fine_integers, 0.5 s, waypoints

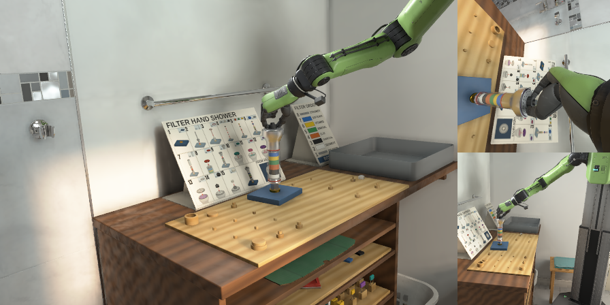R 398 -578 243, -13 -64 -76, 98 -21 1, 11, tips 15 28 124, 16 64 126, 7 44 69, -10 41 61. Base. Camera 880 569 427, -28 -94 -21, -95 29 -6
39807,-57821,24335,20215,16258,-7337,1123,1497,2786,12399,1554,6438,12561,672,4379,6908,-987,4063,6126,0,0,0

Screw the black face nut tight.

39913,-58038,24452,28791,6926,-6588,0,1718,4346,11917,1802,4678,11968,681,4388,6341,-986,4166,5656,-2,-5,-2
